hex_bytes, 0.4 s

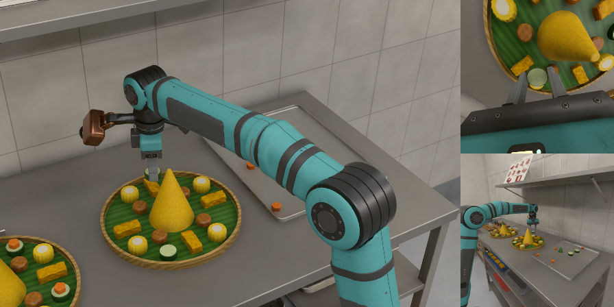R -168 921 1205, 0 100 0, 11 0 -99, 37. Base. Camera 1023, 1 58 81, 100 -2 0

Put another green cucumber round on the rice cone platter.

4D39B69C0800800800AD3800800800
